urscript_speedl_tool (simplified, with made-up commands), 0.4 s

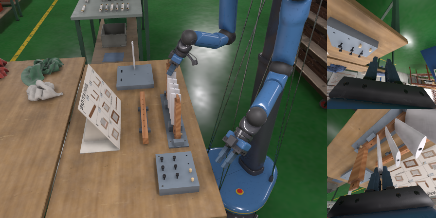R 22 733 1341, -40 91 14, -34 0 -94, 11. L 214 840 793, -57 75 -35, 52 0 -85, 24. Base. Camera 982, -1 59 81, 100 2 0

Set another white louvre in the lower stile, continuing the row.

right: speedl(in_tool([0.008, 0.000, 0.021, 0.00, 0.00, 0.00]), a=5)
right: rq_move(255)
left: speedl(in_tool([0.000, 0.000, 0.000, 0.00, 0.00, 0.00]), a=5)
left: rq_move(189)
set_base([0.000, 0.000, 0.000])
